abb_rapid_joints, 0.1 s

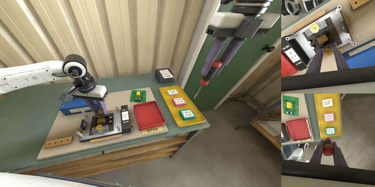R joints 118 35 -93 82 -69 107 -136, 485 -202 309, 0 0 -100, 8 -100 0, 29. L joints 87 60 -87 119 -91 90 -122, 397 256 86, 0 0 -100, 0 100 0, 37. Torso joints 376. Base. Head 8 45. Camera 151 11 497, 70 10 -71, 14 -99 0
T_ROB_R: MoveAbsJ [118.3,35.4,-92.8,81.6,-68.7,106.6,-135.8], vmax, fine, tool0;
T_ROB_R: g_MoveTo 28.6;
T_ROB_L: MoveAbsJ [86.7,60.5,-87.2,118.5,-91.5,90.4,-122.1], vmax, fine, tool0;
T_ROB_L: g_MoveTo 36.7;
Set_torso [376.0];
Set_base [0.0,0.0,0.0];
Set_head [7.9,45.1];

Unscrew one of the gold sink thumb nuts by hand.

T_ROB_R: MoveAbsJ [118.4,35.3,-92.8,81.6,-68.7,106.7,-135.8], vmax, fine, tool0;
T_ROB_R: g_MoveTo 0.0;
T_ROB_L: MoveAbsJ [87.8,60.5,-88.5,118.4,-91.0,89.9,-149.2], vmax, fine, tool0;
T_ROB_L: g_MoveTo 0.0;
